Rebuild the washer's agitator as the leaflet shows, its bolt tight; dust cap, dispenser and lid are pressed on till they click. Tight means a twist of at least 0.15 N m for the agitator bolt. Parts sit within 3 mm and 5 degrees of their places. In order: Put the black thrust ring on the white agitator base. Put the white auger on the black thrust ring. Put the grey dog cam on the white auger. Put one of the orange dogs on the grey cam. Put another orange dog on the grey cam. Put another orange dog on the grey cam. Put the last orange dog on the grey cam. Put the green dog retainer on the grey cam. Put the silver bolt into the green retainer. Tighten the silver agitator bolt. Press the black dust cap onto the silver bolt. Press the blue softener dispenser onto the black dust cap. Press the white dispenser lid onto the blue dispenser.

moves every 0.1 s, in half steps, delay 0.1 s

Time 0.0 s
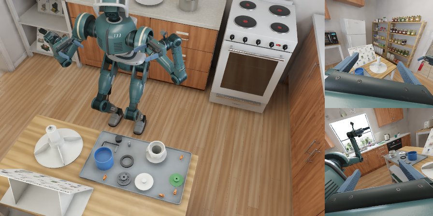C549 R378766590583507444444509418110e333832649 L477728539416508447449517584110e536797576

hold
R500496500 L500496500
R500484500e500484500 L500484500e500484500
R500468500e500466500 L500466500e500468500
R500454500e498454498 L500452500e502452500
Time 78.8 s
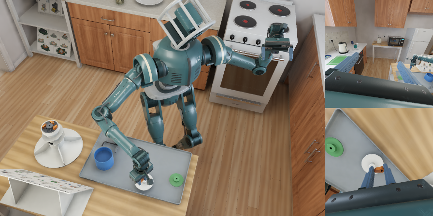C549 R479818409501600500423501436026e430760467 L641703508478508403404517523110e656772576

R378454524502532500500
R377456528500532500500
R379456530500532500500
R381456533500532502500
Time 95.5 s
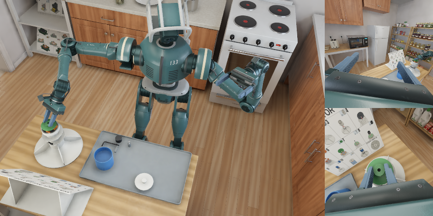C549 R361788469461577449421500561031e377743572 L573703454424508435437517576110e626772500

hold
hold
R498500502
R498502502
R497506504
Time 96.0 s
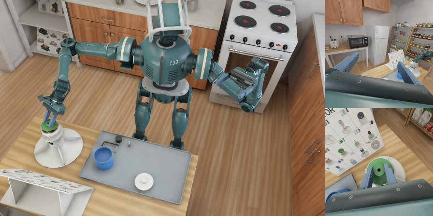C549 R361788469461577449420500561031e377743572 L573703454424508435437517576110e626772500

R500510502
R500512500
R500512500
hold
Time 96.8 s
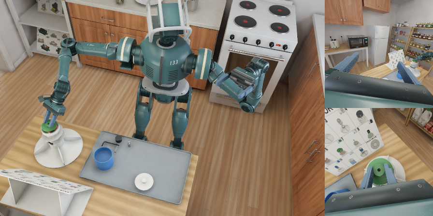C549 R361789469461577449421500561031e377743572 L573703454424508435437517576110e626772500

hold
hold
R500500500500500500513
hold
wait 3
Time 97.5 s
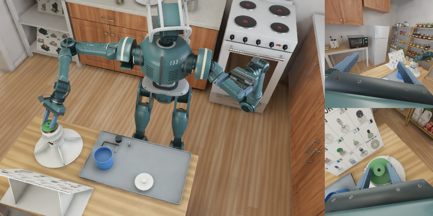C549 R361789469461577449421500561044e377743572 L573703454424508435437517576110e626772500

hold
R505492505
R518470516
R533458525502490498500
R550466521507466495500
R563484510513444494500
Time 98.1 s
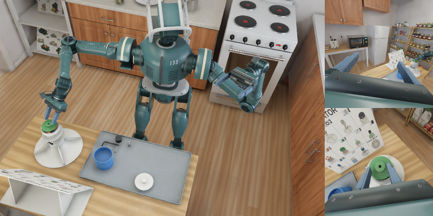C549 R366784473465577448417500556044e378741577 L573703454424508435437517576110e626772500

R574500506517428492500
R580512505517422494500
R586522503519420496500
R592530504520420499500
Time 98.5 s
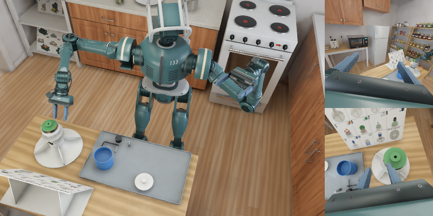C549 R381784474496585447400500508044e378741578 L573703454424508435437517576110e626772500

R596538505520420503500
R600544505518418504500
R602548505517418508500
R602552505515420510500
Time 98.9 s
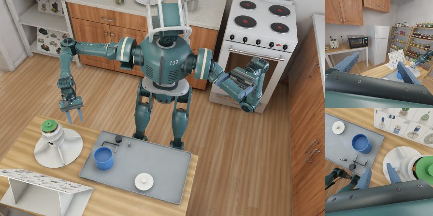C549 R402792475520591464413500451044e376745567 L573703454424508435437517576110e626772500

R602556503515420512500e501530419
R600556503512420514500e508530412
R599556501510420517500
R596558503508420517500
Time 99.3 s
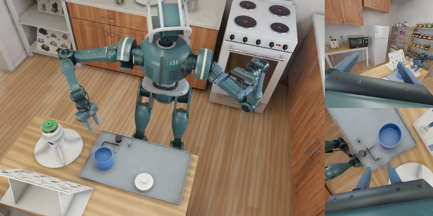C549 R423804476525596487454500411044e378752548 L573703454424508435437517576110e626772500

R593556500504420519500
R589554500500420518500
R585550499498420518500
R581546497496422518500
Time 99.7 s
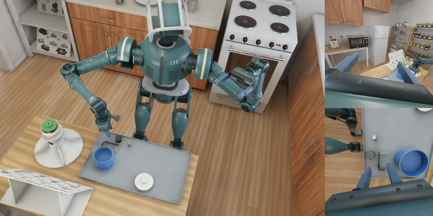C549 R443816476514599501512500401044e386761529 L573703454424508435437517575110e626772500

R571540495494424517500
R567534495492434513500
R563528496495458507500
R553522497497480504500
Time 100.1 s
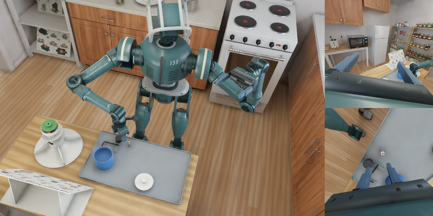C549 R458824475502600501559500419044e396766516 L573703454424508435437517575110e626772500

R530512500498494502500
hold
hold
hold
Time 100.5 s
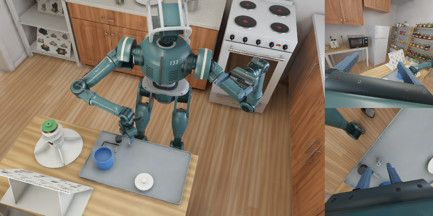C549 R463826475500600500563500422044e399767513 L573703454424508435437517576110e626772500

hold
R500510500500500500484
R498520500
R498526500
